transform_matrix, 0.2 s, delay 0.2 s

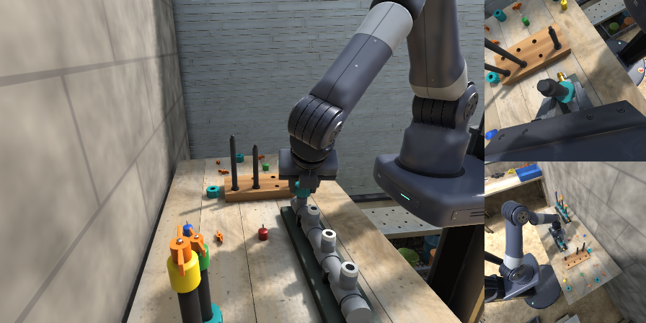R 450 106 100, -12 -55 -83, -98 21 0, 36. Base. Camera 628 636 401, -7 -92 -39, -99 10 -4
matrix: -0.170 -0.978 -0.120 0.450 -0.811 0.208 -0.547 0.106 0.560 0.004 -0.829 0.100; gripper: 0.036
base: 0.000 0.000 0.000

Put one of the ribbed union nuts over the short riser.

matrix: -0.624 -0.661 -0.417 0.452 -0.547 0.751 -0.371 0.106 0.558 -0.003 -0.830 0.099; gripper: 0.028
